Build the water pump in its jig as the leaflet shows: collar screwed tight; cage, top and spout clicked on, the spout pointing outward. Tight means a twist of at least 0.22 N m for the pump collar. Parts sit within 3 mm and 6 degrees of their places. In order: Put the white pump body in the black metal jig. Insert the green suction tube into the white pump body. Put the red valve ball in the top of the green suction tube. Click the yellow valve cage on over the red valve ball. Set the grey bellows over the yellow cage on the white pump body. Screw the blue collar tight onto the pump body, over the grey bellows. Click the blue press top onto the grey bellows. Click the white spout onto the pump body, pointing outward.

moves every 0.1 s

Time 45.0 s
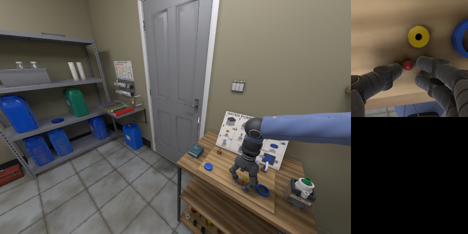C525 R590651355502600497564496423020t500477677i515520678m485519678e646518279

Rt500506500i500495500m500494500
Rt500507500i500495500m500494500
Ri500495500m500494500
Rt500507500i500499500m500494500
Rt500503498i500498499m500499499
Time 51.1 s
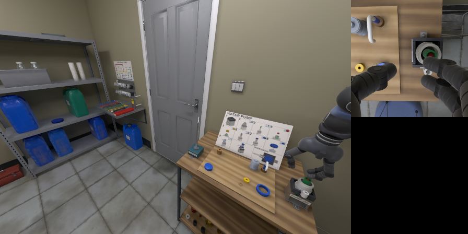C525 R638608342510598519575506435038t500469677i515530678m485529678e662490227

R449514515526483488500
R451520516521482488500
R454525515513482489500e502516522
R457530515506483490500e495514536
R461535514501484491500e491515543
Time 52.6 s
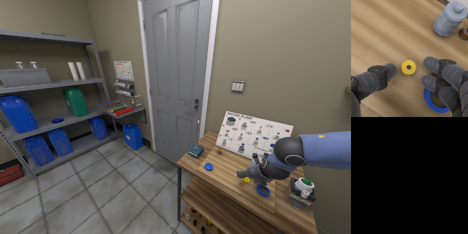C525 R600640357517584552598491483038t500469677i515530678m485529678e656506258

R501502507479500505500
R501503512470500507500e490515526
R501507513467500508500e493537535
R501514511472501508500e490538537
R500518508480501506500e485527534
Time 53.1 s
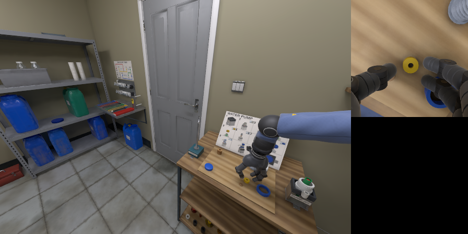C525 R600645361505599509599496487038t500469677i515530678m485529678e651515271

R499517504489500502500
R498513501496500500500
R499507499
hold
hold
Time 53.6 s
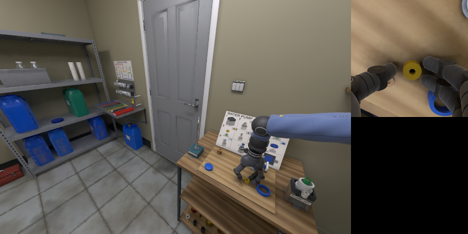C525 R600651361503600500599497487038t500469677i515530678m485529678e648519277

R500500500t500504500i500495500m500495500
R500499500t500505500i500494500
Ri500494500m500495500
R500499500t500505500i500494500m500494500
Rt500505500i500494500m500495500
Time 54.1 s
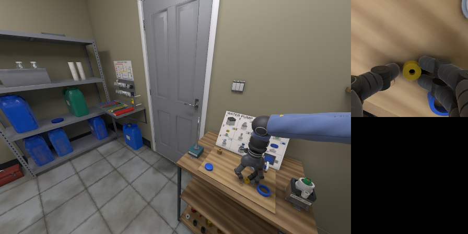C525 R601650361503600499599497487027t500474677i515523679m485524678e648519277

Rt500505500i500494500m500494500
Rt500505500i500494500m500494500
Rt500501500i500494500m500498500
Rt500503499i500497499m500497499
Rt500509497i500494497m500494497
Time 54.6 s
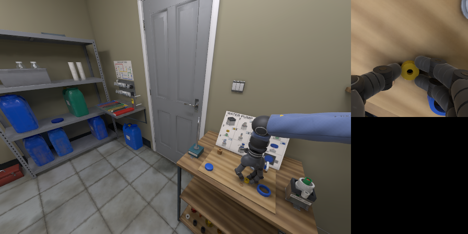C525 R601650361503600500599497487019t500476677i515517679m485519678e648519277

Rt500515495i500491496m500490496
Rt500516494i500490496m500489496
Ri500490496m500488496
R499498500
R499489500
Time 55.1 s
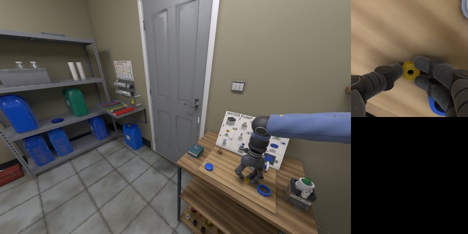C525 R601650361503600499599497487015t500479676i515515677m485518678e648519277

R500479499501500500500
R505467496505500499500
R511459491509501498500
R521456485513501498500
R528460480516501497500e532482438
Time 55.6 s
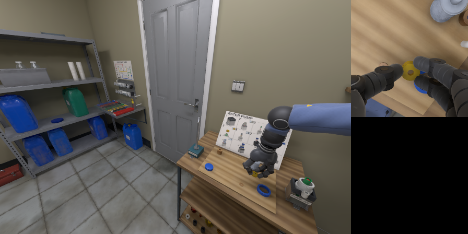C525 R608632357506599514599496485015t500479676i515515677m485518678e655509262

R535465477517501497500e534488430
R536470476516501498500e532496430
R539474475511501499500e528501433
R540476475506501499500e521501442
R542479475503501500500e516502447
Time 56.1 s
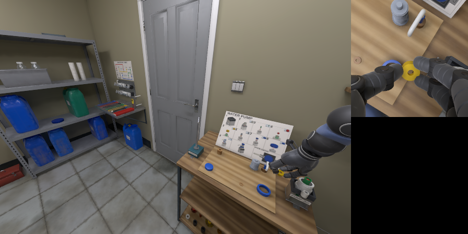C525 R628618345509593535598497483015t500479676i515515677m485518678e669506228

R542481475501501500500
R541484475500501500500i500492498m500487495
R539485477
R531487481499501500500
R521491487
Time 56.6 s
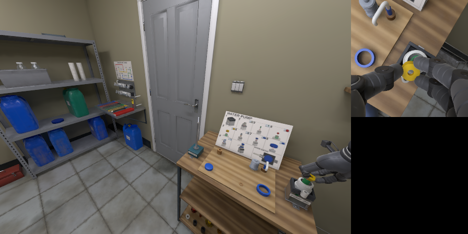C525 R648611334509593535598498481015t500479676i515515678m485518678e674507206

R510495494e501500490
R503497498
hold
hold
R499506503503501498500
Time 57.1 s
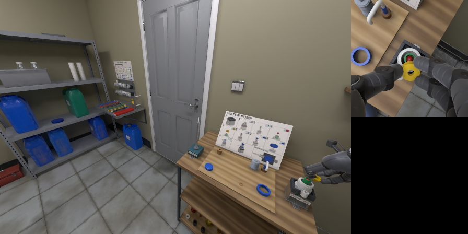C525 R650610333509593535598497481015t500479676i515515678m485518678e675506203

R499512506505501498500
R499513506504500498500
R500509506503500499500
R499506504
R499504503501500500500
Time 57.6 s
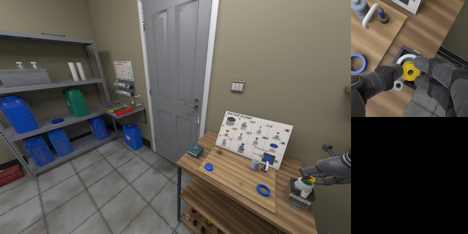C525 R651616336511591540598496480015t500479676i515515678m485518678e676511204

R498501502
R499499503
R500498504498500500500
R500499505494500501500
R499499505490500502500
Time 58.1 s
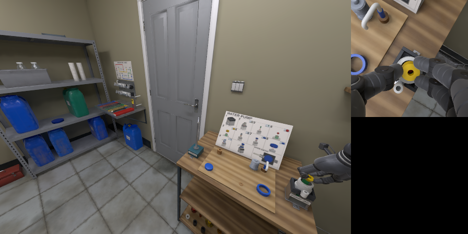C525 R651616338510593535598497481015t500479676i515515678m485518678e675510208

R499500504486500502500
R499500504484500502500e486485541
R499500504484500503500e485486542
R499499503485500503500
R499500502486500502500
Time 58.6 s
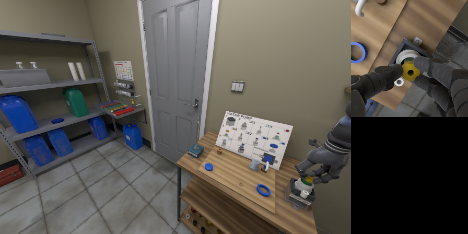C525 R651618339505599509598497482015t500479676i515515678m485518678e669503226

R499500501490500501500
hold
hold
hold
hold
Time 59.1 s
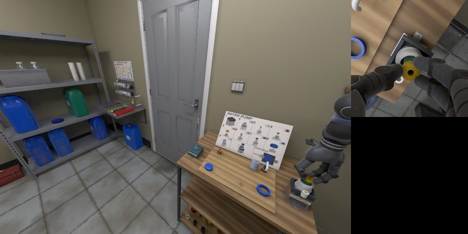C525 R651618339504600503598496482015t500479676i515515678m485518678e666502233

R498499501
R498499501
R498499501
hold
hold
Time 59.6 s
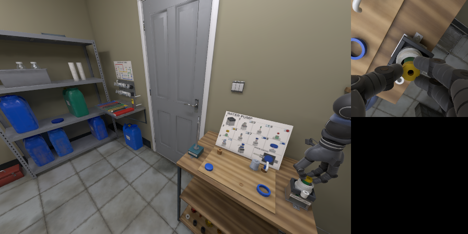C525 R651618339504600503598496482015t500479676i515515678m485518678e666502234

hold
R498499500499500500500t500522490i500485493m500480491
R498501500498500500500t500532483i500477489m500472487
R498503500498500500500t500533483i500476489m500471487
R499506499i500477489
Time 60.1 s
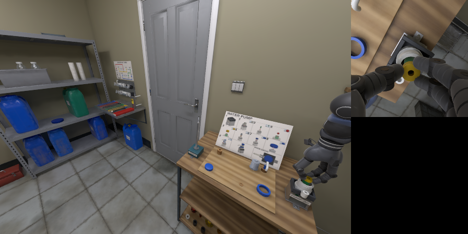C525 R651618339504600501598496482013t500480676i515514678m485518678e665502235

R499509499
R499512499
R499514499t500532483i500475488m500473488
R499516499
R499517499
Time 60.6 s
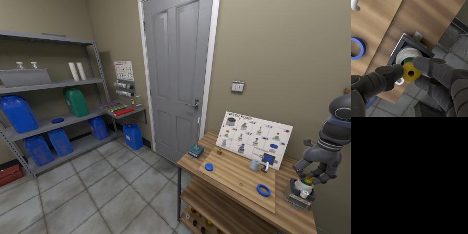C525 R652619340505600501598495482013t500481675i515514677m485518677e666503236

R499515499499500501500
R499509499
R499502499
R498494499
R498489499
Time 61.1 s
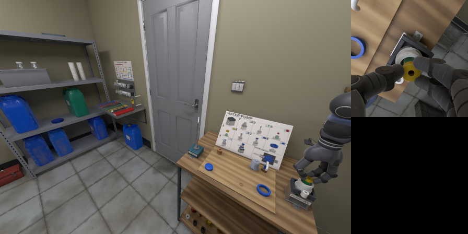C525 R651618339504600500598496482013t500481675i515515677m485518678e665502236

R497488499
R497492499
hold
hold
hold
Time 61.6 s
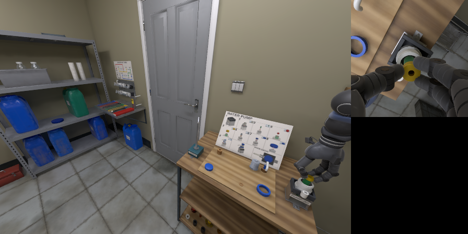C525 R651616339504600500598496482013t500481675i515515677m485519678e665501235

hold
hold
R499498499
hold
hold
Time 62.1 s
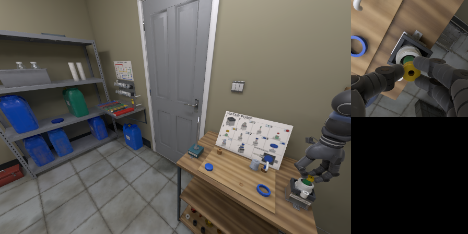C525 R651616339504600500598496482013t500481675i515515677m485519678e665501235

hold
R498502500
R498505500
R498507500
R499505500
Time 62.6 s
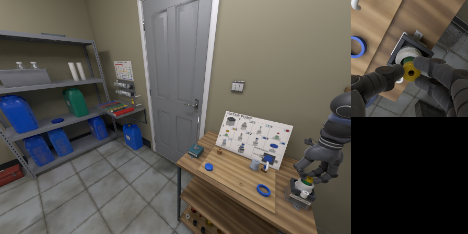C525 R651618339504600500598496482013t500481675i515515677m485519678e665502235

hold
hold
R498500499
hold
hold
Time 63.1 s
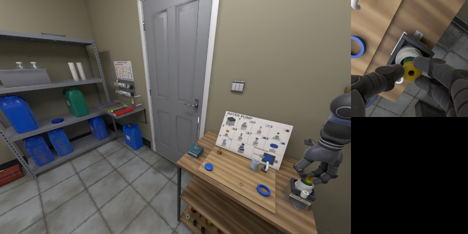C525 R651619339504600500598496482013t500481675i515515677m485519678e665503235

hold
R499499500t500516494i500487495m500485495
Rt500500501i500499500m500499500
Rt500499500i500501500m500501500
Rt500498499i500503500m500503500
Rt500498499i500504500m500504500
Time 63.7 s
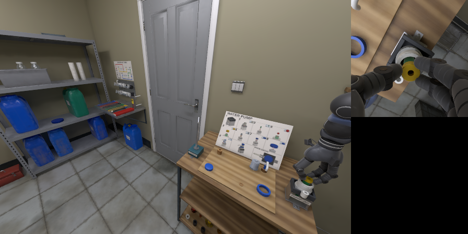C525 R651618339504600500598496482018t500478676i515516678m485520678e666503235

Rt500492500i500512500m500509500
Rt500481501i500523500m500519500
R498496500t500484501i500519500m500515500
R498489500t500491500i500511500m500509500
R498479500501501500500i500503500e497491496
